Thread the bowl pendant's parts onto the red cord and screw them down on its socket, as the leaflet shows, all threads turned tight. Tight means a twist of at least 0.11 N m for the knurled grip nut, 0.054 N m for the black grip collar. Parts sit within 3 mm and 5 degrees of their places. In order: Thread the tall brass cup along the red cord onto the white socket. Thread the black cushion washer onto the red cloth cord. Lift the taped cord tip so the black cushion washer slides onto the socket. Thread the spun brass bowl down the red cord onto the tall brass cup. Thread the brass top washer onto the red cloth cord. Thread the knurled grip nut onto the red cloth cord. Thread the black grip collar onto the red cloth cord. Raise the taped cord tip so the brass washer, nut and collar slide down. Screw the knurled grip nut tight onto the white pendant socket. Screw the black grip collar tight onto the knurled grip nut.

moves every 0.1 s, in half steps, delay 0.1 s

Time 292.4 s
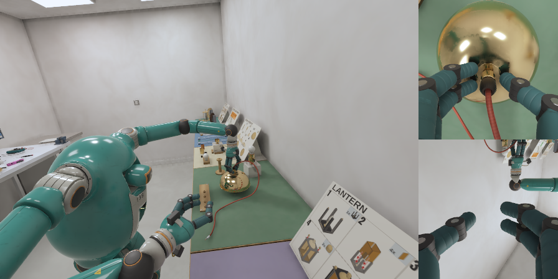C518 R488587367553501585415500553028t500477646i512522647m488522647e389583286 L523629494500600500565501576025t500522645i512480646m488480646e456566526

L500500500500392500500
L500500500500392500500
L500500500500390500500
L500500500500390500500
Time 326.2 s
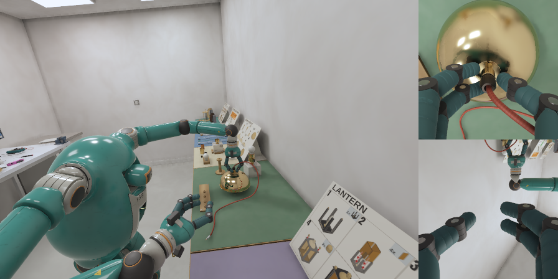C518 R488587367553500585415500553028t500477646i512522647m488522647e389583286 L523629494500600500597500477018t500520645i512481646m488488645e456566526

L500500500500500500500t500501501m500492502
L500500498500490500500t500499500i500501500m500501500
L500500498500452500500
L500500500500414500500
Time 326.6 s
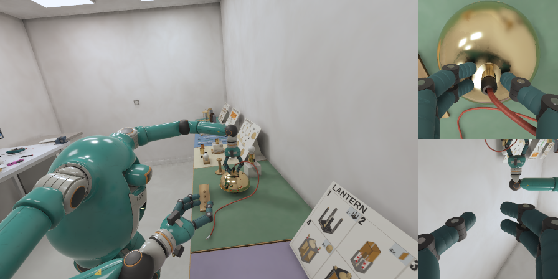C518 R488587367553500585415500553028t500477646i512522647m488522647e389583286 L523629494500600500599500484028t500523646i512479646m488477647e456566526

L500500500500396500500
L500500500500394500500m500501500
L500500500500396500500
L500500500500396500500
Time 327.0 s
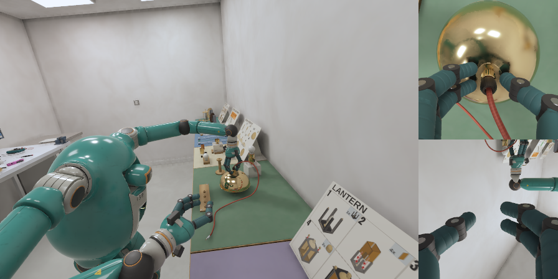C518 R488587367553500585415500553028t500477646i512522647m488522647e389583286 L523629494500600500582500557026t500522645i512480646m488479647e456566526

L500500500498394500500e500492502
L500500500498394500500
L500500500500394500500
L500500500500394500500t500495500i500504500m500505500
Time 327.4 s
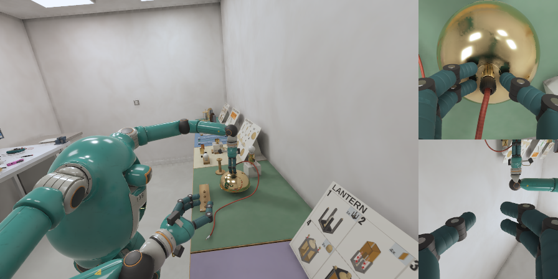C518 R488587367553500585415500553028t500477646i512522647m488522647e389583286 L523629494500600500517501599026t500522645i512480646m488479647e456565526

L500500500500396500500
L500500500500404500500i500504500m500505500
L500500500500438500500t500495500i500504500m500505500
L500500500500474500500t500495500i500504500m500505500
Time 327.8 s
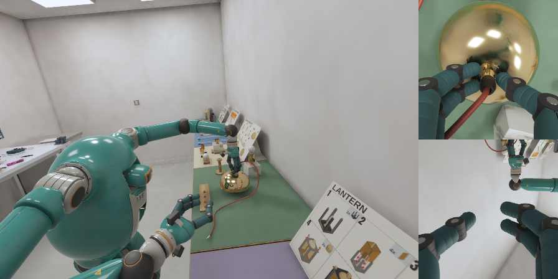C518 R488587367553500585415500553028t500477646i512522647m488522647e389583286 L523629494500600500447500585017t500517645i512483646m488484647e456565526

L500500500500492500500i500504500m500505500
L500500500500494498500t500501500i500504500m500505500
Li500504501m500505500
L500500500500504500500i500504501m500501500
